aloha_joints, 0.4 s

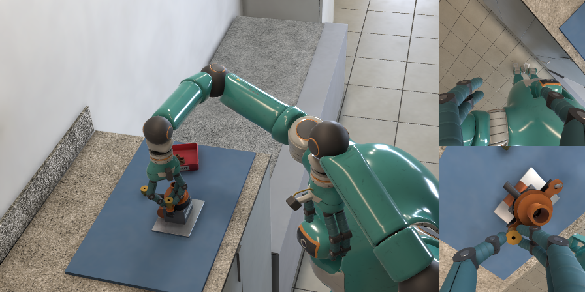R joints 91 89 -63 111 105 -95 -140, 421 -329 1047, 0 0 -100, -100 -9 0, 14, tips 0 -16 145, 12 16 146, -12 16 146. L joints 139 75 -61 110 -36 115 -6, 247 177 1300, 1 0 -100, 0 -100 0, 92, tips 0 55 145, 12 -54 147, -12 -54 147. Torso joints 466. Base. Camera 763 991 2288, -28 -73 -62, -91 40 -6
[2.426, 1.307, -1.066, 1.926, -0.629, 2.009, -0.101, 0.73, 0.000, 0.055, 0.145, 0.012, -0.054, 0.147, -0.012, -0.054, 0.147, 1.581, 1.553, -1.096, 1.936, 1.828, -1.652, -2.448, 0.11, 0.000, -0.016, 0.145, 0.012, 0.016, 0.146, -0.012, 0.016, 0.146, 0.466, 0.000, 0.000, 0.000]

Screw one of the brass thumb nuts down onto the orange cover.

[2.423, 1.308, -1.067, 1.927, -0.630, 2.008, -0.103, 0.73, 0.000, 0.055, 0.145, 0.012, -0.054, 0.147, -0.012, -0.054, 0.147, 1.617, 1.565, -1.151, 1.941, 1.838, -1.626, -1.689, 0.00, 0.000, 0.000, 0.138, 0.012, 0.003, 0.141, -0.012, 0.004, 0.141, 0.466, 0.000, 0.000, 0.000]
